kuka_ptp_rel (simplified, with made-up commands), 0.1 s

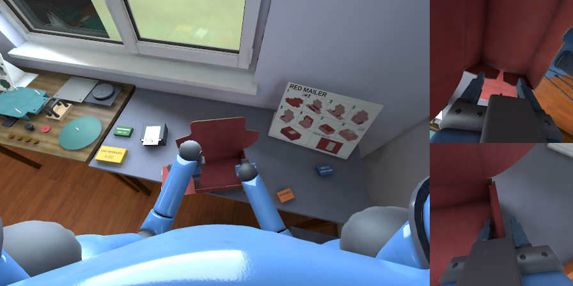R joints -17 -13 103 -18 -66 15, 448 -172 28, 48 -15 -87, 4 -98 20, 40. L joints -26 -1 110 -3 -104 -57, 412 71 103, 10 1 -99, -98 -14 -10, 72. Torso joints 716. Base. Head -2 59. Camera 99 -4 866, 51 -2 -86, -4 -100 0

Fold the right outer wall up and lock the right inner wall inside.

R: PTP_REL {A1 1.68, A2 1.35, A3 -0.23, A4 3.85, A5 -3.02, A6 -2.28}
L: PTP_REL {A1 -0.01, A2 0.10, A3 -0.20, A4 0.00, A5 0.06, A6 0.01}
